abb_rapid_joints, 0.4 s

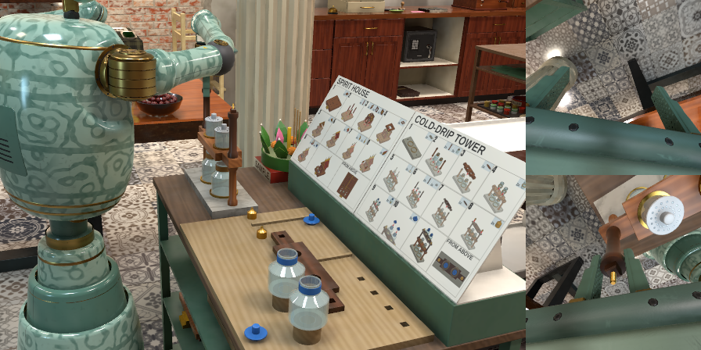R joints 94 -4 -76 56 124 -125 -34, 540 40 1052, -1 0 -100, -68 -74 0, 28. L joints 81 82 -63 120 138 -126 107, 375 397 1064, 0 0 -100, -43 90 0, 110. Torso joints 341. Base. Camera -728 -1352 1520, 69 62 -37, 68 -74 2
T_ROB_R: MoveAbsJ [94.1,-4.2,-75.9,56.4,124.1,-125.2,-34.0], vmax, fine, tool0;
T_ROB_R: g_MoveTo 28.5;
T_ROB_L: MoveAbsJ [81.3,81.8,-63.2,119.6,138.3,-126.0,107.4], vmax, fine, tool0;
T_ROB_L: g_MoveTo 110.0;
Set_torso [341.2];
Set_base [0.0,0.0,0.0];

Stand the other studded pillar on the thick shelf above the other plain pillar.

T_ROB_R: MoveAbsJ [94.2,-4.2,-75.9,56.4,124.2,-125.3,-33.9], vmax, fine, tool0;
T_ROB_R: g_MoveTo 42.5;
Set_base [-0.1,-0.2,0.0];
